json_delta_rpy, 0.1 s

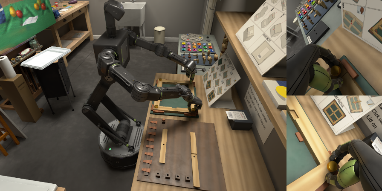R 615 -183 50, 0 1 -100, 85 53 1, 31, tips 15 24 124, 24 70 126, 6 70 125, -10 41 65, -21 40 59. L 609 173 52, -1 0 -100, -18 -98 1, 31, tips 15 -24 125, 23 -70 125, 7 -71 126, -10 -40 64, -22 -39 58. Base. Camera 469 -1187 926, -16 77 -61, 98 18 -3

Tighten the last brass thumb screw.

{"right": {"position": {"x": -0.2, "y": 0.4, "z": 0.2}, "grip": 0.29, "thumb": {"thumb_x": -0.2, "thumb_y": 2.1, "thumb_z": 0.0}, "index": {"index_x": 0.0, "index_y": -3.9, "index_z": 0.0}, "middle": {"middle_x": 0.0, "middle_y": -2.1, "middle_z": 0.0}, "ring": {"ring_x": 0.0, "ring_y": 0.0, "ring_z": 0.9}}, "left": {"position": {"x": 0.0, "y": 0.4, "z": -0.1}, "grip": 0.29, "thumb": {"thumb_x": -0.1, "thumb_y": -2.9, "thumb_z": -0.1}, "index": {"index_x": -0.1, "index_y": 2.6, "index_z": 0.0}, "ring": {"ring_x": 0.1, "ring_y": 0.1, "ring_z": 1.8}}}
